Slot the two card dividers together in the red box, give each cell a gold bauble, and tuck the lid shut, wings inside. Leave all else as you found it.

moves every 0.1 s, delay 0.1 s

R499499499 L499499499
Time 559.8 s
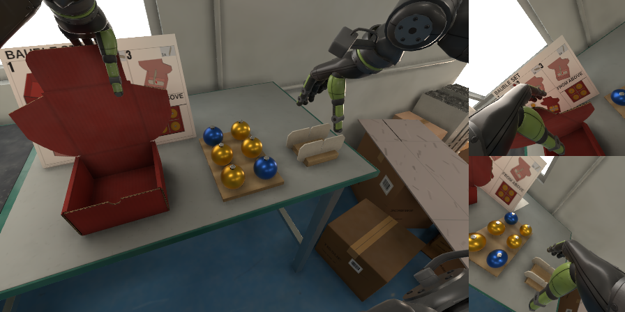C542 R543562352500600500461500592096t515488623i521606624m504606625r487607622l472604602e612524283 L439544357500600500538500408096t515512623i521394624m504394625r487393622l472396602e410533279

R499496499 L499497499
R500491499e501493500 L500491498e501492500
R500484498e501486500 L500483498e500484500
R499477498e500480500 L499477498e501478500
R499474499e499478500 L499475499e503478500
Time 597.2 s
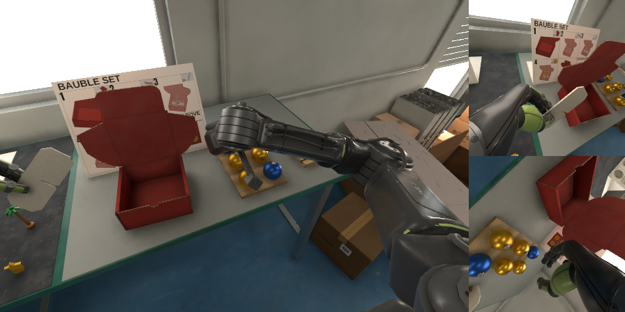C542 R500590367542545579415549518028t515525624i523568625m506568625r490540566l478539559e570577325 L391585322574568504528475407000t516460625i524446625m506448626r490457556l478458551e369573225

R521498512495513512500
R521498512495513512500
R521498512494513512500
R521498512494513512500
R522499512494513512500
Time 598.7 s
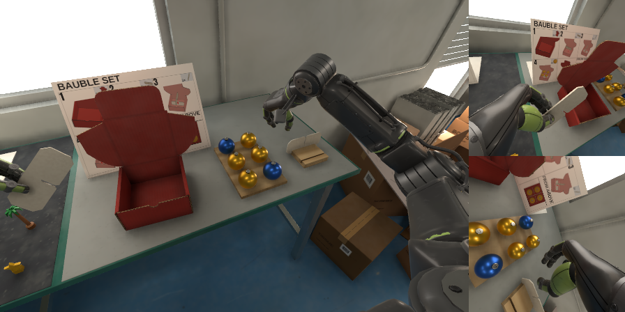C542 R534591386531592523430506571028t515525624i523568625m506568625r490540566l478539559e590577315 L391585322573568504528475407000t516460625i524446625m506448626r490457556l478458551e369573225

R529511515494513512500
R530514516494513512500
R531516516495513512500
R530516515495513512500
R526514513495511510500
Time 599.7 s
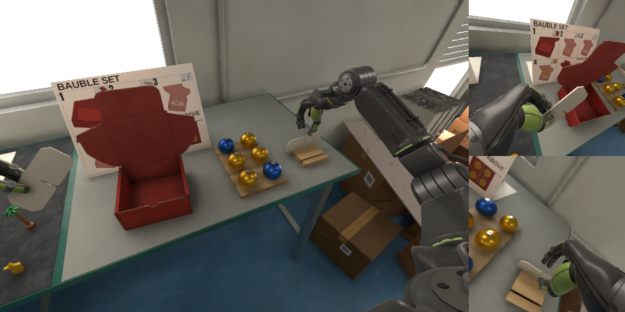C542 R558604398499600499460500592028t515525624i523568625m506568625r490540566l478539559e595579310 L391585322573568503528475407000t516460625i524446625m506448626r490457556l478458551e369573225

hold
hold
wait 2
R499499499
hold
R499498499
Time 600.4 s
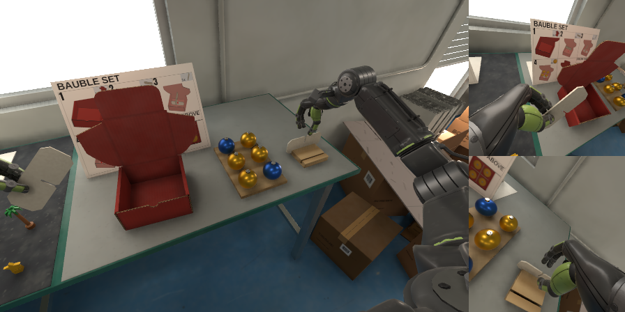C542 R558604398500600500460500592028t515525624i523568625m506568625r490540566l478539559e596578310 L391585322573568503528475407000t516460625i524446625m506448626r490457556l478458551e369573225

hold
Lt500486495i498506498
hold
R499504502
R498514507
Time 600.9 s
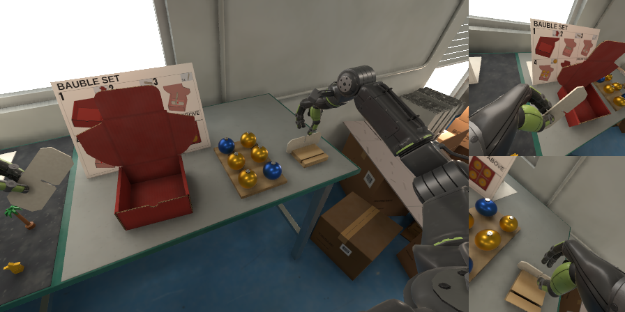C542 R557603398500600500460500592028t515525624i523568625m506568625r490540566l478539559e596578310 L391585322573568503528475407000t516460625i524446625m506448626r490457556l478458551e369573225

R498522509
R498525507
R499524504
R500521501
R500515499
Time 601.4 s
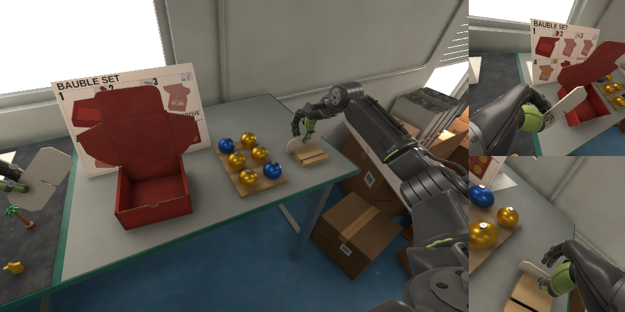C542 R556616402500600499460500592028t515525624i523568625m506568625r490540566l478539559e592582311 L391585322573568503528475407000t516460625i523446625m506448626r490457556l478458551e369573225

R500506499
R500501499
hold
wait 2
Rt500505500i500495500m500495500
hold
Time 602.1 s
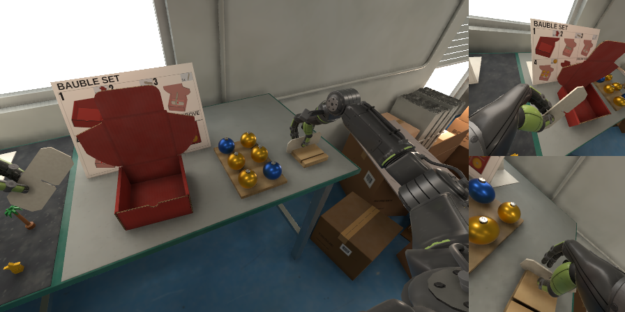C542 R556619402500600500460500592028t515525624i523568625m506568625r490540566l478539559e592584311 L391585322573568503528475407000t516460625i523446625m506448626r490457556l478458551e369573225

Rt500505500i500495500m500495500
Rt500504500i500495500m500495500
Rt500504500i500495500m500495500
Rt500504500i500495500m500495500
Rt500504500i500495500m500495500
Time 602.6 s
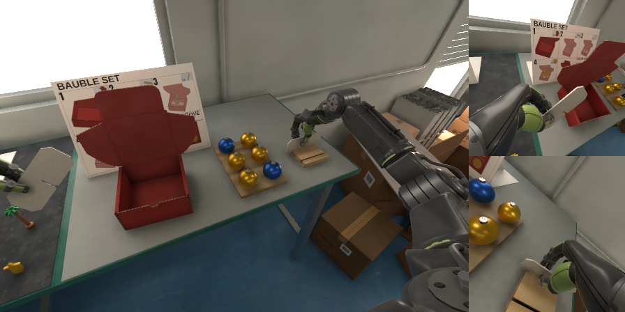C542 R556619402500600500460500592013t515532624i524560625m506560625r490540566l478539559e592584311 L391585322573568503528475407000t516460625i523446625m506448626r490457556l478458551e369573225

Rt500504500i500495500m500495500
Rt500504500i500495500m500495500
Rt500504500i500494500m500495500
Rt499505500
Rt500503499i500498499m500499499
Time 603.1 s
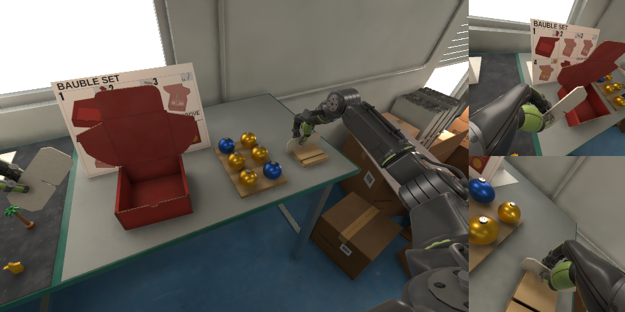C542 R556619402500600500460500592001t516537625i524553626m506553626r490540566l478539559e592584311 L391585322573568503528475407000t516460625i523446625m506448626r490457556l478458551e369573225

Rt501509497i499497498m499497498r500501499l501500499
Rt501514494i498495497m499494496r500500497l501500497
Rt501514494i498494497
Rt501514495i498492497m500492496r500500497
Rr500500497l500500498
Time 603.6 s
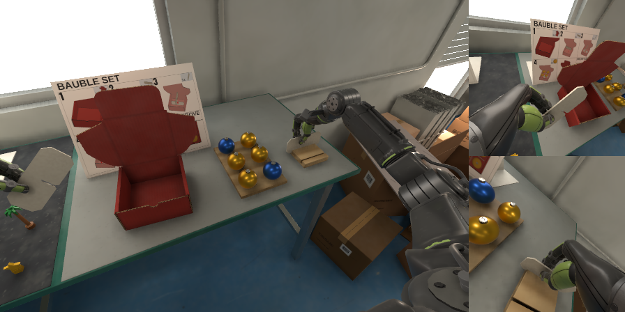C542 R556619402500600500460500592000t515539624i524553625m506552625r490540563l479539557e592584311 L391585322573568503528475407000t516460625i523446625m506448626r490457556l478458551e369573225

Rl500500498
Rm499493497r500500497l500501498
R500493499
R500485499r500501497l500501498
R500474499
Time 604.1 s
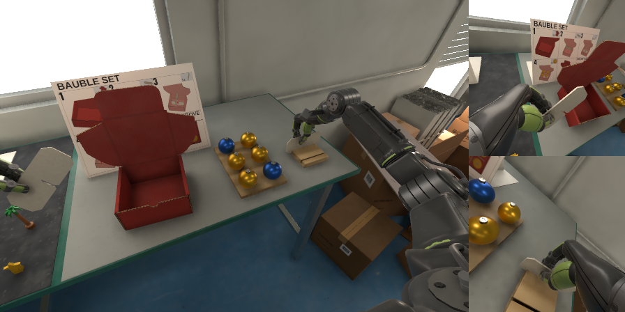C542 R556618402500600500460500592000t515539624i524552625m507552625r490540559l479540554e592584311 L391585322573568503528475407000t516460625i523446625m506448626r490457556l478458551e369573225

R500466499
R500464499t502514495r499501498l500501498
R500469499
R500479499
R500490499r500502499
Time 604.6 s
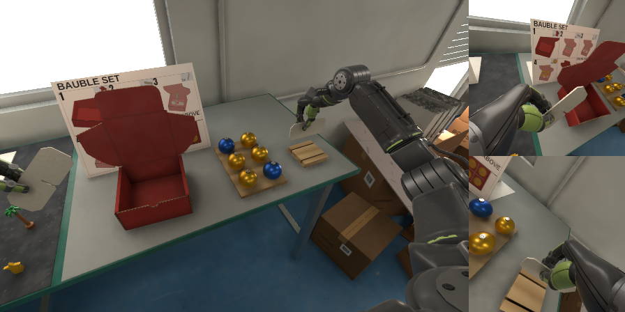C542 R556603402500600500460500592000t516539624i524552625m507552625r490541556l478541551e592578313 L391585322573568503528475407000t516460625i523446625m506448626r490457556l478458551e369573225

R500496499
hold
hold
Lt499487495i499507497
hold
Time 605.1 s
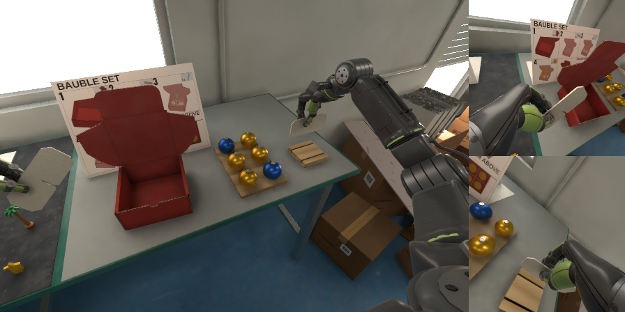C542 R556600402500600500460500592000t516539624i524552625m507552625r490543556l478542551e591577314 L391585322573568503528475407000t516460625i523446625m506448626r490457556l478458551e369573225

R494496496500498500500
R485491491501495500500
R475485486501492500500 Lt500486495i499505498
R466480481500489500500
R459478477500486501500
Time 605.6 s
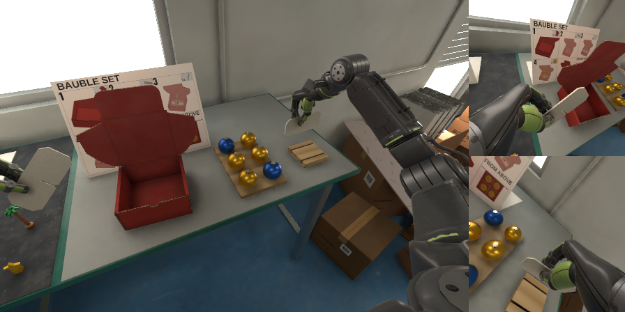C542 R548596398500600501452500588000t516539624i524552625m507552625r490543556l478542551e591577314 L391585322573568503528475407000t515460625i524446625m506448626r490457556l478458551e369573225

R458480475500485501500
R457484473500484500500
R457489471500483500500
R458493470500482501500
R459497470500482501500e489503505
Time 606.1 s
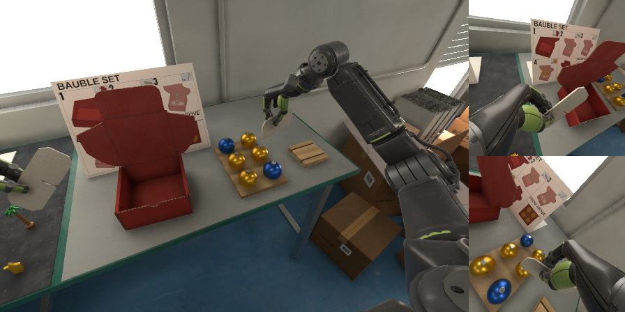C542 R525588384500600501428499570000t516539624i524552625m507552625r490543556l478542551e586578318 L391585322573568503528475407000t515460625i524446625m506448626r490457556l478458551e369573225

R459499469500482501500
R460499469500482501500
R459499469500481501500
R459499470500482501500
R458499471500482501500
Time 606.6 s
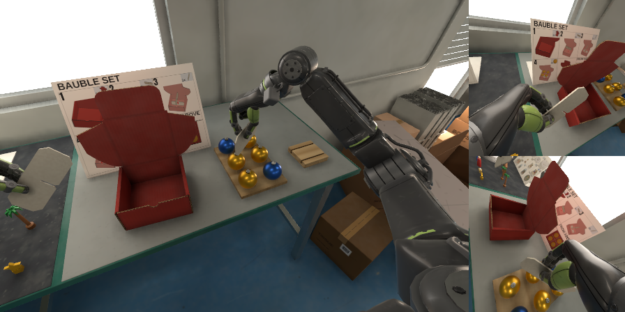C542 R502588368498600501409498541000t516539624i524552625m507552625r490543556l478542551e578580321 L391585322573568503528475407000t515460625i524446625m506448626r490457556l478458551e369573225

R457499472500482500500
R455499473500482500500
R454499475500483501500
R453500477500483501500
R453501480501484501500
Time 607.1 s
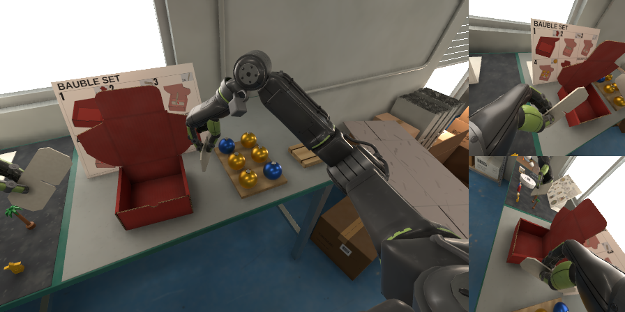C542 R477588354498600501400498508000t516539624i524552625m507552625r490543556l478542551e561582326 L391585322573568503528475407000t515460625i524446625m506448626r490457556l478458551e369573225

R452501482501484501500
R452501483500485501500
R452502483500485501500
R454505484501486501500
R465510488501489501500
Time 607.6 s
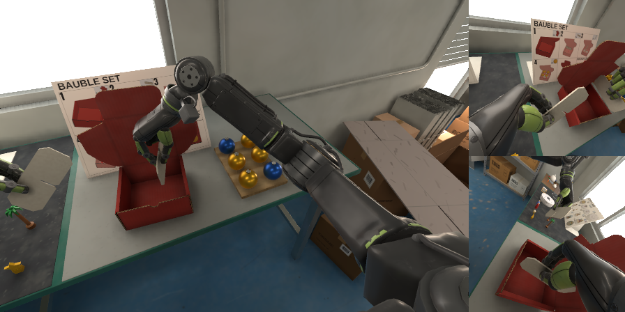C542 R451590345497600500402497479000t516539624i524552625m507552625r490543556l478542551e537580328 L391585322573568503528475407000t515460625i524446625m506448626r490457556l478458551e369573225

R483517494
R497517498500498501500
R502509499
hold
R501499499501501500500
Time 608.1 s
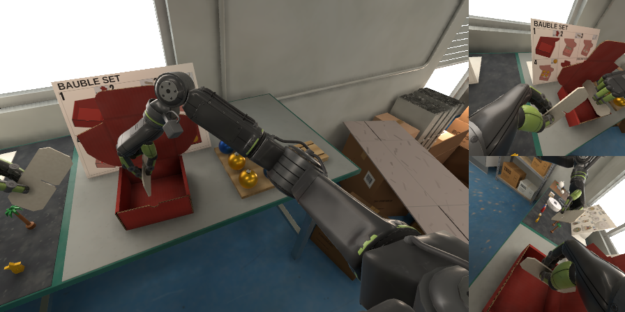C542 R443597343496600501404497471000t516539624i524552625m507552625r490543556l478542551e529581326 L392585322573568503528475407000t515460625i524446625m506448626r490457556l478458551e369573225

hold
R502499500500500500500
hold
hold
hold
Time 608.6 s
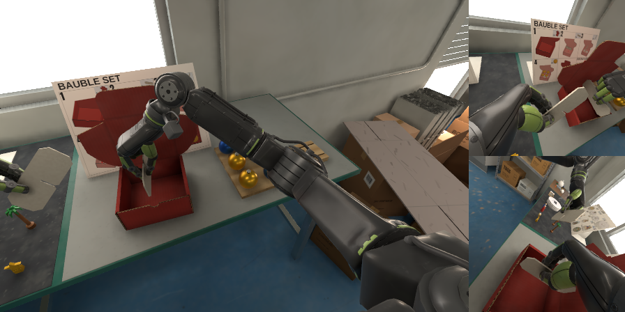C542 R443597343496600501404497471000t516539624i524552625m507552625r490543556l478542551e529582326 L391585322573568504528475407000t515460625i524446625m506448626r490457556l478458551e369573225

hold
R502499500
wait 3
R503507504499499503500
R504516507498497505500
R504523506
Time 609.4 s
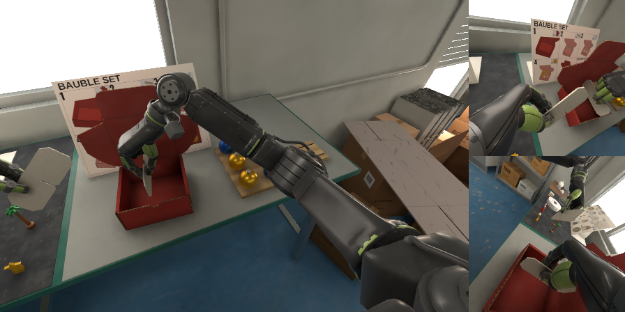C542 R444598344495600500405495471000t516539624i524552625m507552625r490543556l478542551e530583326 L392585322573568504528475407000t515460625i524446625m506448626r490457556l478458551e369573225

R502526502499499501500
R501528500 Lt501486495
R501527499
R501524499
R502520499
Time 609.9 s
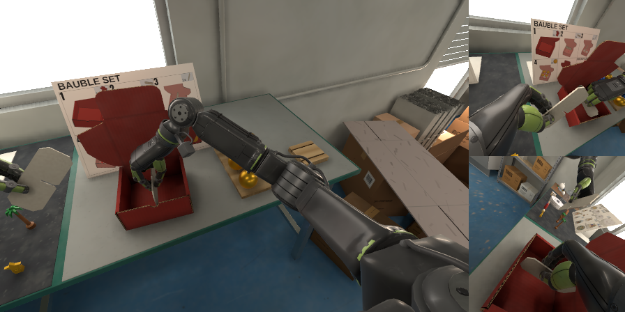C542 R444612345492600498405492468000t516539624i524552625m507552625r490543556l478542551e532590323 L391585322573568504528475407000t515460625i524446625m506448626r490457556l478458551e369573225

R502511500
R502503500
R501499499
R501499499
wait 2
R501500499t503514495i498494498m499492496
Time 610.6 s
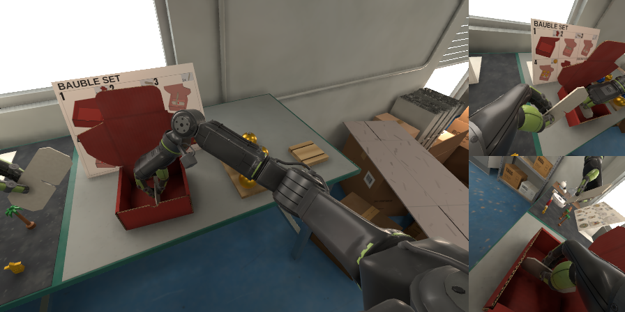C542 R444618345492600498405492468000t516539624i524552625m507552625r490543556l478542551e533593322 L391585322573568504528475407000t515460625i524446625m506448626r490457556l478458551e369573225

R500501499
R499503499
R500503499
R501503499
R501503499
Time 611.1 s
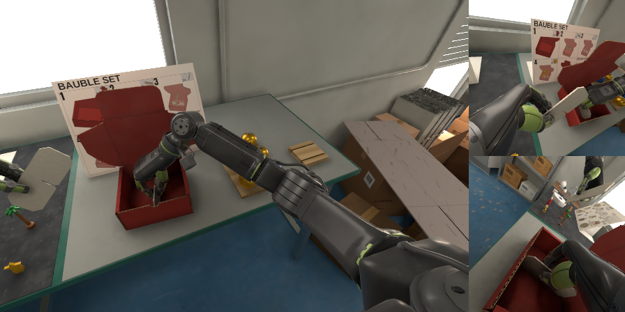C542 R444620345492600498405492468000t516539624i523553626m507551625r490543556l478542551e532593321 L391585322573568504528475407000t515460625i524446625m506448626r490457556l478458551e369573225

R501503499
R501499499
hold
R501499500
hold
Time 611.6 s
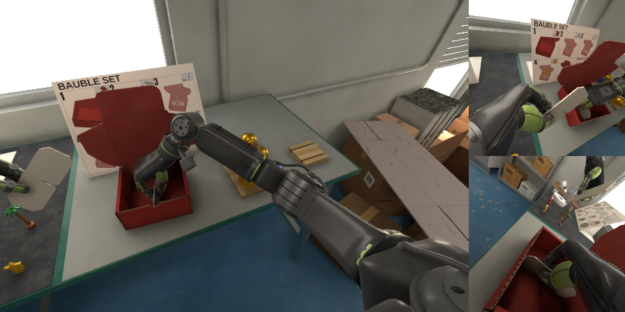C542 R444620345492600498405492468000t516539624i523553626m507551625r490543556l478542551e532594321 L391585322573568504528475407000t515460625i524446625m506448626r490457556l478458551e369573225

Rt501514495i499492497m499494497
hold
Rt500509497i499495498m499496498
Rt500502499i499499499m500499499
R502499499t500498500i499502500m500501500
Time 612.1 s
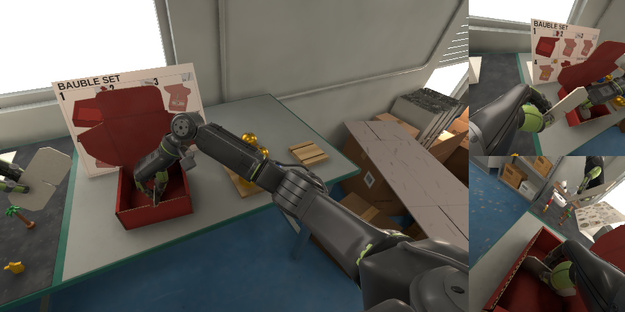C542 R444620345492600498405492468000t516539624i524553626m507551625r490543556l478542551e532593321 L391585322573568504528475407000t515460625i524446625m506448626r490457556l478458551e369573225

Rt500497500i499504500m500503500
Rt500494500i500508500m500509500r500499501l500500501
Rt500490500i500511500m500513500r500498504l500499504
Rt499494500i500508500m500510500l500499503
Ri500504500m500505500r500499507l501498505
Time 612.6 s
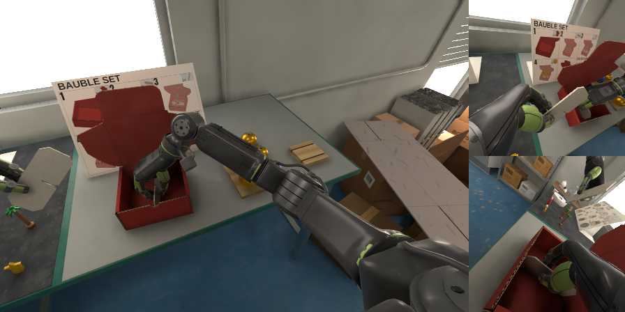C542 R444620345492600498405492468013t516532624i523560626m507560625r490542557l478541552e533594321 L391585322573568504528475407000t515460625i524446625m506448626r490457556l478458551e369573225

Rr500499505l500500503
Rr500500504l500500503
Rr500500502l500500502
Rr500500502
hold
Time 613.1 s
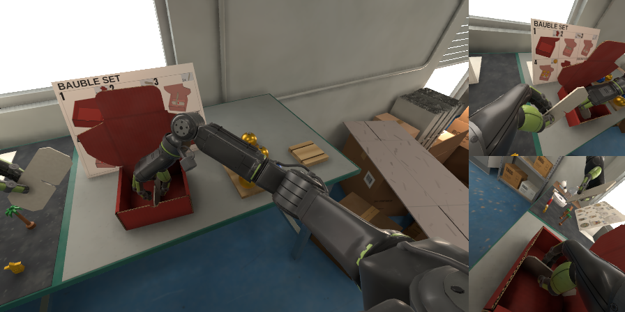C542 R444620345492600498405492468020t515529624i523564626m507565625r490541564l478540557e533594321 L391585322573568504528475407000t515460625i524446625m506448626r490457556l478458551e369573225

Rl501500501
Rr500500501
R501497500t500497500i500503500m500503500
R501491500l500499501
R501485499
R501482499
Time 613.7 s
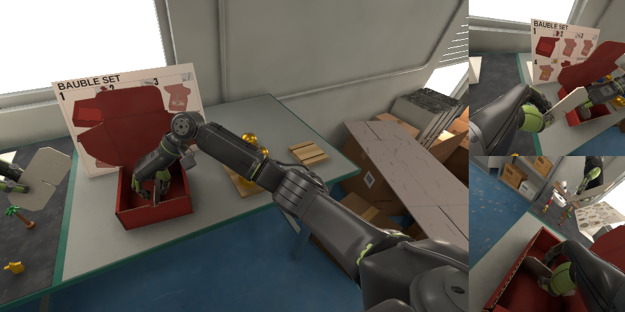C542 R444619345492600498405492468024t515527624i523566626m507567625r490540566l479540559e532593321 L391585322573568504528475407000t515460625i524446625m506448626r490457556l478458551e369573225

R501480500
R501476500
R502469500500501500500
R506461502500504500500
R511461505500508500500
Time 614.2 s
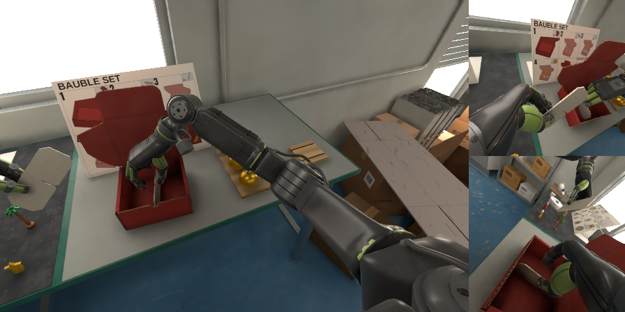C542 R444607345492600499405492469026t515526624i523567626m507568625r490540566l478539560e531588324 L391585322573568504528475407000t515460625i524446625m506448626r490457556l478458551e369573225

R518475509500513500500
R524491512499517499500
R525498513499519499500
R524498512500519499500
R524498512500519499500
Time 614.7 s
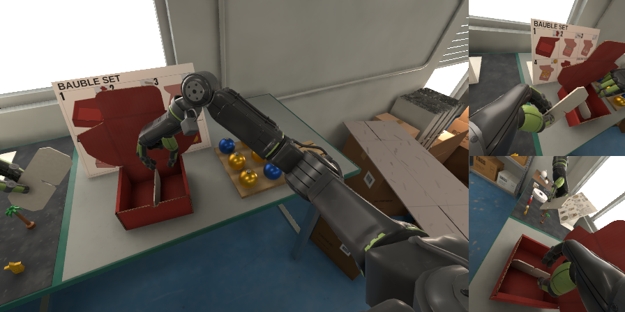C542 R453596350493600500400493494026t515526624i523567626m507568625r490540566l478539560e540585326 L391585322573568504528475407000t515460625i524446625m506448626r490457556l478458551e369573225

R524499512499519499500
R525498513500518499500
R525498513500518499500
R524498512500519499500
R524498512499519499500 L504499501500500502500
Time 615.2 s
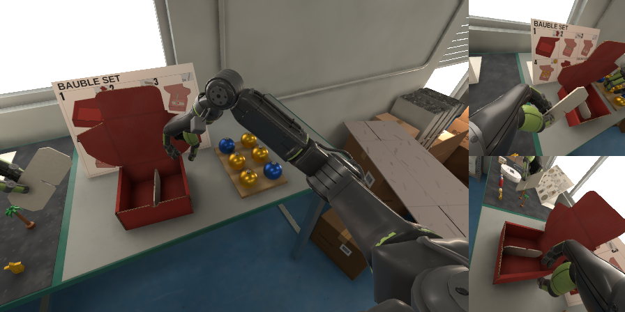C542 R466596357495600502405494529026t515526624i523567626m507568625r490540566l478539560e552587325 L391585322573568504528475407000t515460625i524446625m506448626r490457556l478458551e369573225

R525499513499519499500 L513500506500501506500
R525499513500518499500 L523500512500502510500
R524498513500518499500 L531501516500503514500
R524498513500519499500 L535501518500503517500
R524498512500519499500 L536502519500504517500
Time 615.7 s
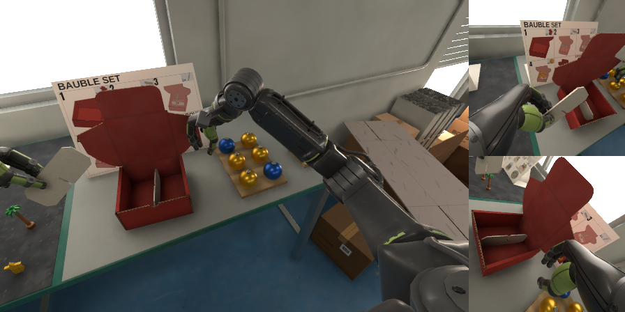C542 R479595365497600502421496561026t515526624i523567626m507568625r490540566l478539560e560587324 L399586326563577502529479407000t515460625i524446625m506448626r490457556l478458551e370572231

R524498512500519499500 L536502519501504517500
R524498512499518498500 L536502519501503517500
R524498512499518498500 L536502519500503518500
R524498513500519499500 L536502519500503517500
R523498512500518499500 L536503519501504517500e521489536
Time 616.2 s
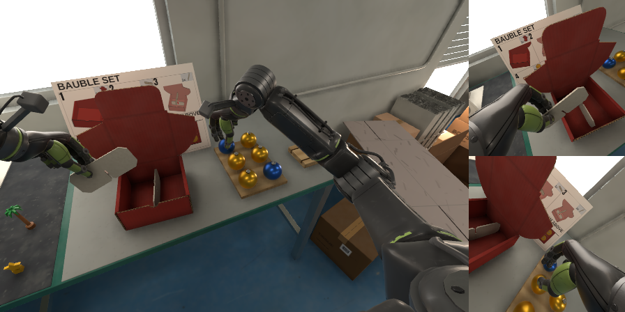C542 R492595371499600501447498585026t515526624i523567626m507568625r490540566l478539560e565586323 L417589337535594499528488405000t516460625i524446625m506448626r490457556l478458551e377569249

R519498509500515499500 L536503518501504517500e524488536
R514498507500512499500 L533505517500503516500e526490534
R508499503 L527512513500502513500
L518518509501502509500
L509521503501501505500
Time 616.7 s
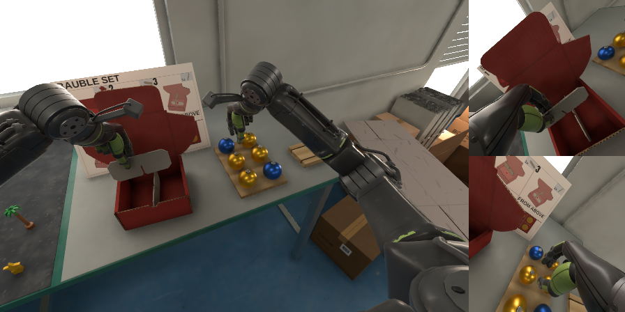C542 R501594376501600501470499595026t515526624i523567626m507568625r490540566l478539560e567585323 L434593346506600498524497403000t516460625i524446625m506448626r490457556l478458551e389564266

L502518500
L500509499500500500500
L500503498
R500499499500501500500
L499499499
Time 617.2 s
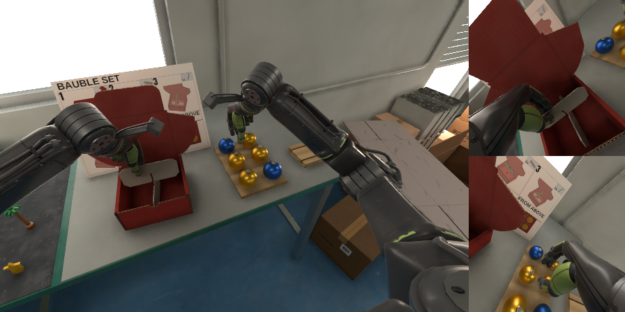C542 R501594376501600501469499595026t515526624i523567626m507568625r490540566l478539560e567585323 L437600348501600498524498403000t516460625i524446625m506448626r490457556l478458551e391568268

hold
R499498499
Ri500501500
Rt500494501i500508501m499495497
Rt500482502i497521502m498482483
Rt500470501i496531500m499476465
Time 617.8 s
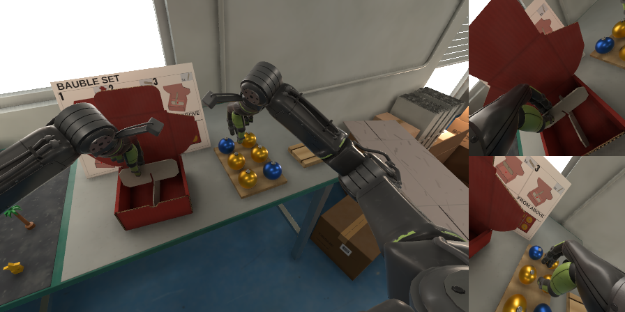C542 R501594376501600501470499596028t515525624i523569626m506567624r490540566l478539560e567585323 L436600348501600498524498403000t516460625i524446625m506448626r490457556l478458551e391568268

Rt500469498i493529497m501484461
Rt500478496i494518496m501494471
Rm501498486
Rt500496499m500498493
Rm500500495 Lt502486495i498506498m499509495
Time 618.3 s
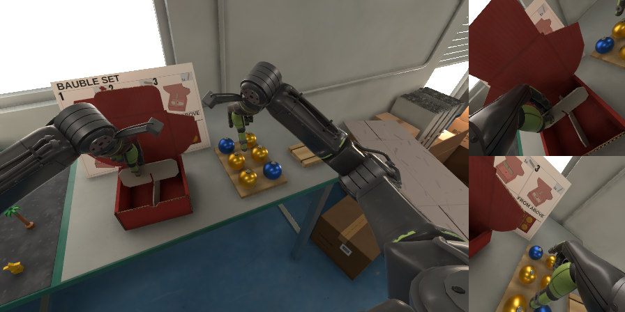C542 R501594376501600501470499595070t515489623i516605624m506543579r490540566l478539560e567585323 L436600348501600498524498403000t516460625i524446625m506448626r490457556l478458551e391568268

hold
Rt500514502i500493502 L500500498501501500500
Rt501516501i500489502 L499502498503503500500
Rt500513500i500489501 L499503497505505501500
Rt500508495i500488495 L499504497505505501500
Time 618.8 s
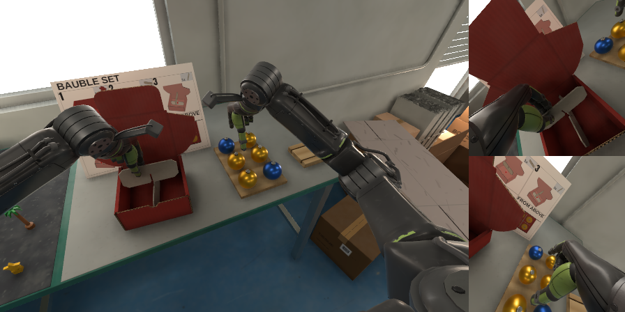C542 R501594376501600501470499595058t515499625i515599626m506543574r490540566l478539560e567585323 L436601348501600500522500402000t516460625i523446625m505448625r490457556l478458551e390568267

Rt500510489i500490491 L499504498503504500500
R500499499t501511484i501487483 L499504499502502500500
Rt501509486i501489486 L499504499
Rt501511492i501490492 L500505498
Rt501510497i501490498 L500504498
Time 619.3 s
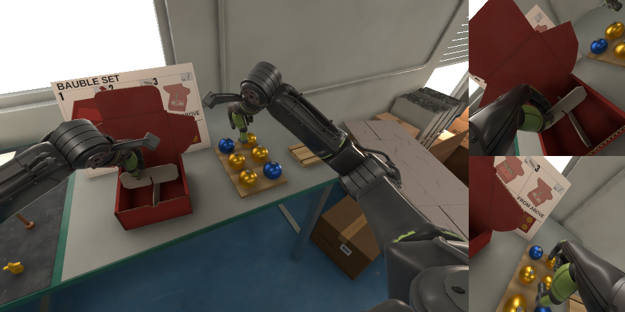C542 R501594376501600501470499595031t516515609i516578610m506543574r490540566l478539560e567585323 L436604348500600506516505401000t516460625i523446625m505448625r490457556l478458551e388571264

Rt500505499i500495500 L500504499
Ri501495500 L500504499t501486495i499507497m500507496
L500505499
Rt500501500i500498500 L500504499
Rt501503500 L500504499
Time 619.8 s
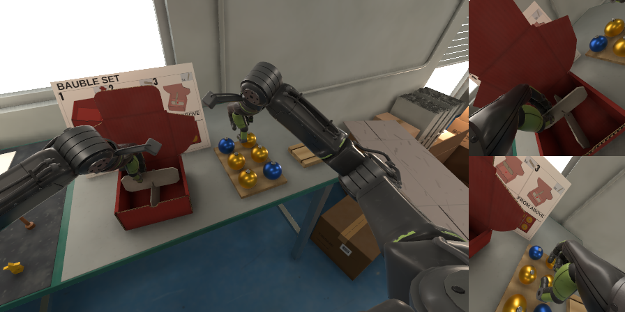C542 R501594376501600501470499595018t517523606i517569608m506543574r490540566l478539560e567585323 L436607347501600506516505401000t516460625i524446625m506448625r490457556l478458551e388573263

Rt500501500i500498499 L500505499
Ri500499500 L500505498
Rt500501499i500498499 L499505498
Rt500501500i500501500 L499504499
L500504499
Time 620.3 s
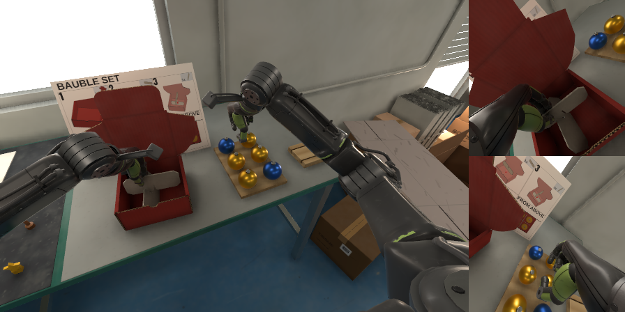C542 R501594376501600501470499595015t517525606i517567608m506543574r490540566l478539560e567585323 L436610347501600505516505401000t516460625i524446625m506448625r490457556l478458551e388574263

Rt500501501 L500504499
L500504499
L500504499
L500505499
L500505499
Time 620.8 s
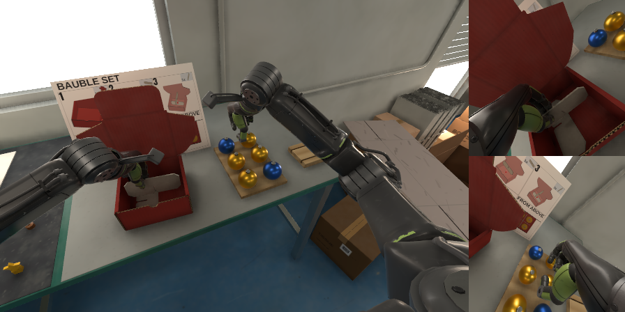C542 R501594376501600501470499595014t517526607i517568607m506543574r490540566l478539560e567585323 L436612347501600506516505401000t516460625i524446625m506448625r490457556l478458551e389576263

L500504499
L500503499
L500504499
L500505499e500499500
L499505498
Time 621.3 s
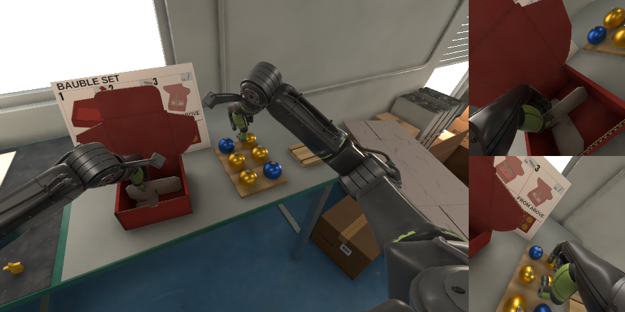C542 R501594376501600501470499595014t517526607i517568607m506543574r490540566l478539560e567585323 L436615348501600506516505401000t516460625i524446625m506448625r490457556l478458551e389577262

L499504498t500486495
L500504499
L500504499
L500504499
L500505499
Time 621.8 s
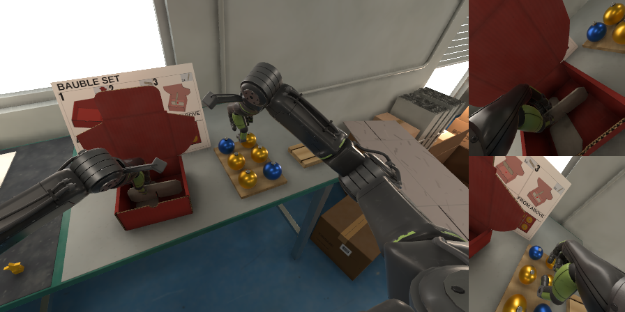C542 R501595376501600501470499595014t517526607i517568607m506543574r490540566l478539560e567585323 L436619348501600506516505401000t515460625i524446625m506448625r490457556l478458551e389578262

L500499499
hold
L500499499
hold
hold
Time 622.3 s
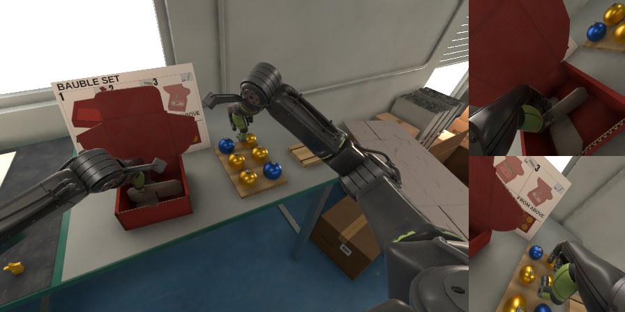C542 R501595376501600501470499596014t517526607i517568607m506543574r490540566l478539560e567585323 L436619348501600505516505401000t515460625i524446625m506448625r490457556l478458551e389578262

hold
Rt501500501i500500502m500500501
Rt501494509i499508511m500499510
Rt501481516i500523517m499511532
Rt498469515i504532514m499540547
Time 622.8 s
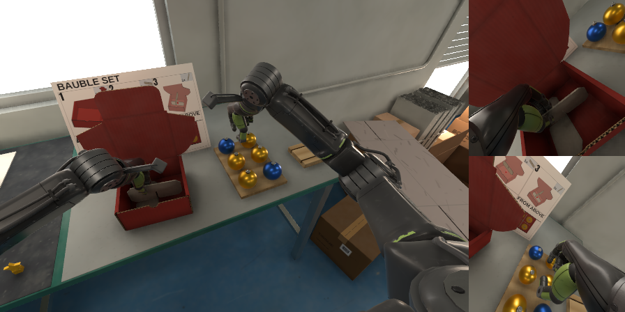C542 R501595376501600501470499595019t518523612i516573615m506542580r490540566l478539560e567585323 L436619347501600506516505401000t515460625i524446625m506448625r490457556l478458551e389578262

Rt498470508i506525506m501560539
Rt499481501i505514499m501552518
Rt499492499i504505498m501525503
Rt499496499m500510499
hold
